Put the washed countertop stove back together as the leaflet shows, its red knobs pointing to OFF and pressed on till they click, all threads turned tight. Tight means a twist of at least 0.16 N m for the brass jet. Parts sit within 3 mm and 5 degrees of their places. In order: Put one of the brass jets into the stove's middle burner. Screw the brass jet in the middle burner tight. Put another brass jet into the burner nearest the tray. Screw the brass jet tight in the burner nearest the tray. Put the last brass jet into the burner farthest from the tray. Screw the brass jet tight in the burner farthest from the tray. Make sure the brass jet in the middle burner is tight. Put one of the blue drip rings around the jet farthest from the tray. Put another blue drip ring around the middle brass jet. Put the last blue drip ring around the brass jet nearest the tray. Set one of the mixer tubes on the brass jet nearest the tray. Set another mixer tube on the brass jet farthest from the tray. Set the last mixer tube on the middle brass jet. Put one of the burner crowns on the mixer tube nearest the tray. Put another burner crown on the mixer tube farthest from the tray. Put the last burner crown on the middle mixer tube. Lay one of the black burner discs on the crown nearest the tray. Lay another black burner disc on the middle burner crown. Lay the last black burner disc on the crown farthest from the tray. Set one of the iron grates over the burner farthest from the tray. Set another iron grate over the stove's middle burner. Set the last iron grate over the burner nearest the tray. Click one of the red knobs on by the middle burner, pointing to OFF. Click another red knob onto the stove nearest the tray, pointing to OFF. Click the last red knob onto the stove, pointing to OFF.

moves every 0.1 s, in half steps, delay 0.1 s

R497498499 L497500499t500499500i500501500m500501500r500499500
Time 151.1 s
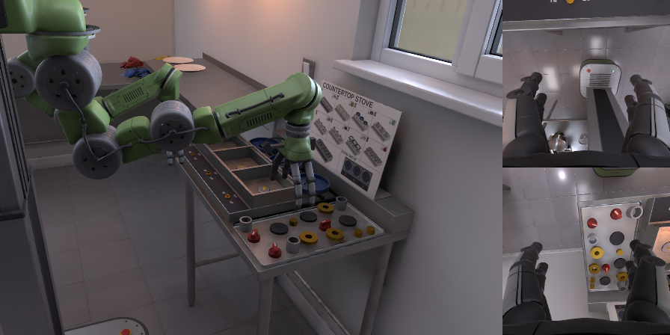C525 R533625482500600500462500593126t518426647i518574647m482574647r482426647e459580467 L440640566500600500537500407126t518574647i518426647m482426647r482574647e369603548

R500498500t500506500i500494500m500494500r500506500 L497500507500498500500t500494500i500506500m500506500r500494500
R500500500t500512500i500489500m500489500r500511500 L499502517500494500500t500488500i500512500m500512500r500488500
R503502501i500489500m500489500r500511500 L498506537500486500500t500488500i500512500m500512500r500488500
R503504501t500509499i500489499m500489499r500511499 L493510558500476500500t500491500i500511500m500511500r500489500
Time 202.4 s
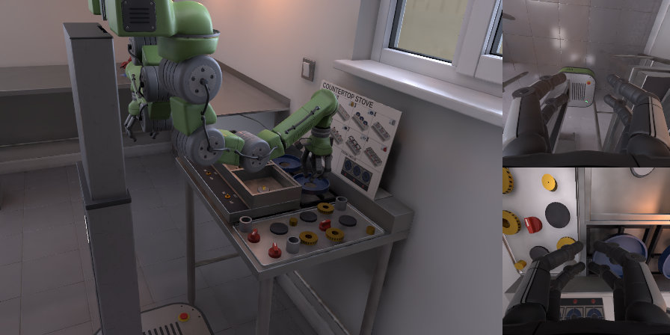C525 R568652548499600500454499589012t519487647i518516647m482512646r482488646e507611508 L401652630500600500588500548060t518538647i518462646m482462646r482538646e430608562

R585504422499498498500
R585506422
R583508423499498498500
R583512423
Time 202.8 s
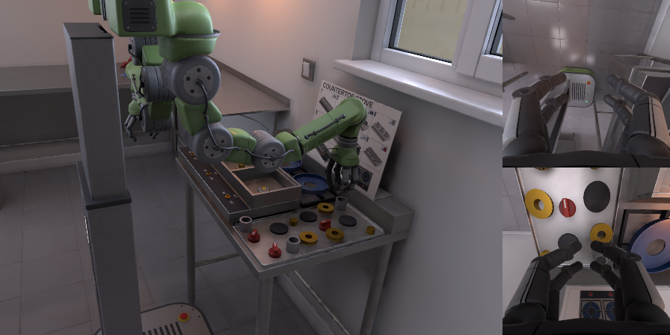C525 R584653534499600500453500588012t519486646i518514647m482514647r482486647e518608503 L401652630500600500588500548060t518538647i518462646m482462646r482538646e430608562

R582514424501498497500
R571520433501498497500
R557528448
R534530468
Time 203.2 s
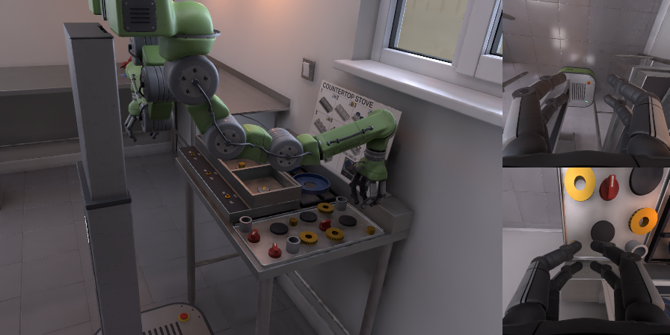C525 R600657520498600500452499588012t519486646i518514647m482514647r482486647e529604499 L401652630500600500588500548060t518538647i518462646m482462646r482538646e430608562

R513526487
R501516497
R497506502
hold
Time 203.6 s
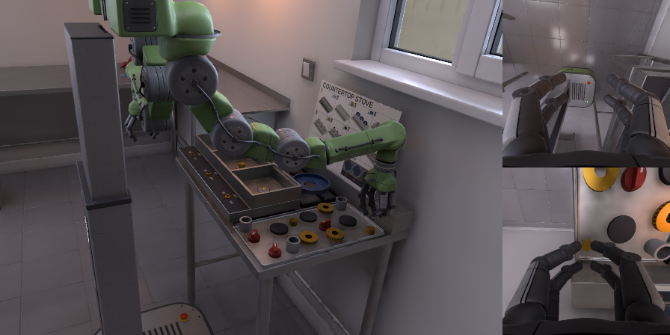C525 R604662517499600500452500588012t519486646i518514647m482514647r482486647e530605498 L401652630500600500588500548060t518538647i518462646m482462646r482538646e430608562

hold
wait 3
R498500501
hold
hold
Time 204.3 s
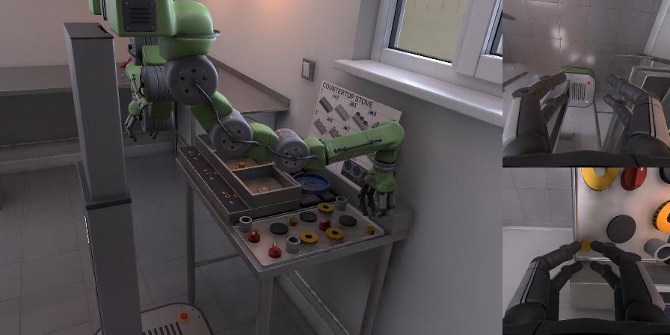C525 R604662517499600500452500588012t519486646i518514647m482514647r482486647e529605498 L401652630500600500588500548060t518538647i518462646m482462646r482538646e430608562

hold
R500506500e503488501
R502516499e503490501
R503530501
R503544501502500499500
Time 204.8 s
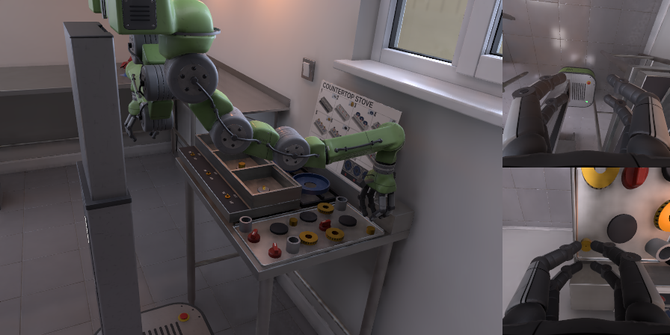C525 R604665517499600500452500588012t519486646i518514647m482514647r482486647e530604498 L401652630500600500588500548060t518538647i518462646m482462646r482538646e430608562

R503546501
R499544498
R497530499
R497518499
